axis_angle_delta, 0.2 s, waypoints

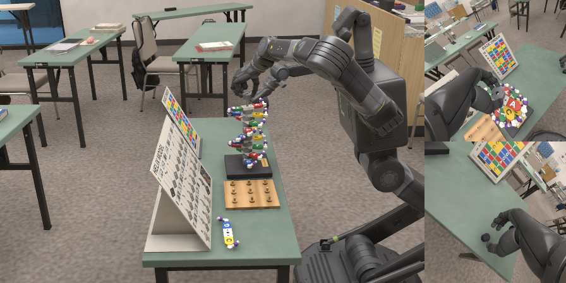R 386 -440 60, -1 0 -100, 98 21 -1, 38, tips 15 20 124, 24 73 125, 6 73 125, -10 40 66, -21 39 59. L 461 -27 305, -11 -29 -95, -94 35 0, 27, tips 15 -26 124, 24 -68 125, 6 -67 125, -10 -43 56, -22 -42 51. Base. Camera 553 1537 821, 2 -91 -41, -100 -1 -3

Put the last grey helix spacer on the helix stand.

right gripper: 3.8; thumb: 0.0 0.0 0.0; index: 0.0 0.0 0.0; middle: 0.0 0.0 0.0; ring: 0.0 0.0 0.0; little: 0.1 0.0 -0.1
left position: 0.1 0.0 -1.4; gripper: 1.2; thumb: 0.2 -2.0 -0.6; index: -0.2 1.1 -0.3; middle: 0.0 1.0 -0.3; ring: -0.1 0.0 0.0; little: 0.1 0.1 0.1
base: 0.0 0.0 0.0
